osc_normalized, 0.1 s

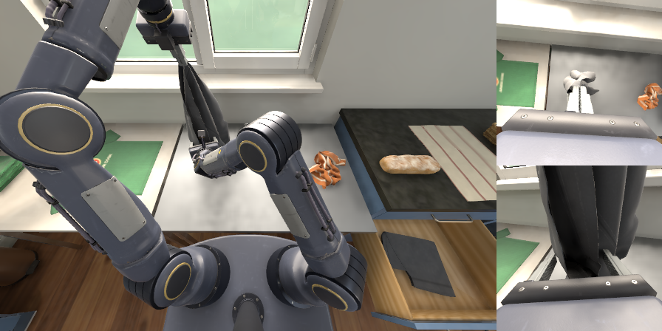R 552 199 563, 87 28 -41, 30 -95 0, 90. L 578 196 888, 42 0 -91, -1 -100 0, 2. Base. Head 0 55. Camera 45 2 1111, 57 0 -82, 0 -100 0

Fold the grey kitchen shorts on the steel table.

[0.000, 0.000, 0.000, -0.002, -0.005, 0.000, -0.49, 0.000, 0.000, 0.000, 0.000, 0.000, 0.000, 1.00, 0.000, 0.000, 0.000, 0.000, 0.000]
